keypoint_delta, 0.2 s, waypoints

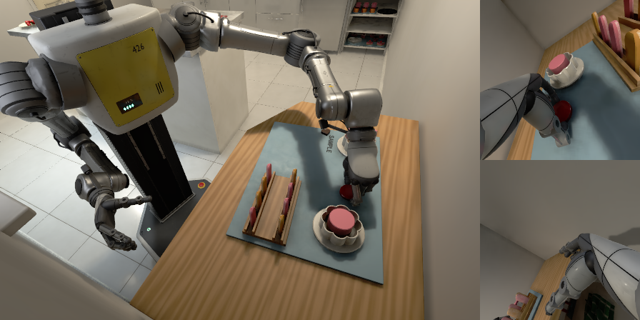R -309 514 311, 99 -4 -12, -11 6 -99, 104, tips 9 -10 133, 25 112 135, 7 113 135, -11 113 131. L 250 554 384, 3 100 -3, 5 2 100, 29, tips 14 -19 124, 17 -82 126, 7 -49 67, -11 -46 60. Base. Camera 1420, -7 72 69, 100 9 0

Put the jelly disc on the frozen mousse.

R500500500 L500494501500501494500501503t499498500i500502499m500500502r500501501 B500500500
